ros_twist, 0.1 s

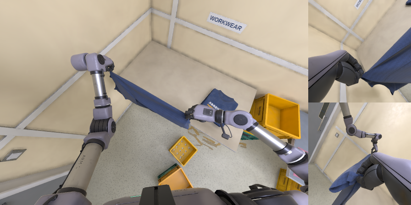R 323 -215 439, 15 31 -94, 39 85 34, 0, tips 12 46 121, 21 56 126, 5 58 126, -11 48 122, -29 50 109. L 697 241 442, 17 20 -97, -77 64 0, 0, tips 15 -52 119, 21 -57 124, 5 -56 124, -11 -54 121, -30 -54 109. Base. Camera 216 -6 1008, 36 -4 -93, -11 -99 0

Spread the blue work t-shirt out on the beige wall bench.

right_twist: {linear: {x: 0.000, y: 0.000, z: -0.040}, angular: {x: 0.00, y: 0.00, z: 0.00}}
right_gripper: {position: 0.000}
right_thumb: {thumb_x: 0.000, thumb_y: 0.000, thumb_z: 0.000}
right_index: {index_x: 0.000, index_y: 0.000, index_z: 0.000}
right_middle: {middle_x: 0.000, middle_y: 0.000, middle_z: 0.000}
right_ring: {ring_x: 0.000, ring_y: 0.000, ring_z: 0.000}
right_little: {little_x: 0.000, little_y: 0.000, little_z: 0.000}
left_twist: {linear: {x: 0.000, y: 0.000, z: -0.040}, angular: {x: 0.00, y: 0.00, z: 0.00}}
left_gripper: {position: 0.000}
left_thumb: {thumb_x: 0.000, thumb_y: 0.000, thumb_z: 0.000}
left_index: {index_x: 0.000, index_y: 0.000, index_z: 0.000}
left_middle: {middle_x: 0.000, middle_y: 0.000, middle_z: 0.000}
left_ring: {ring_x: 0.000, ring_y: 0.000, ring_z: 0.000}
left_little: {little_x: 0.000, little_y: 0.000, little_z: 0.000}
cmd_vel: {linear: {x: 0.000, y: 0.000}, angular: {z: 0.00}}
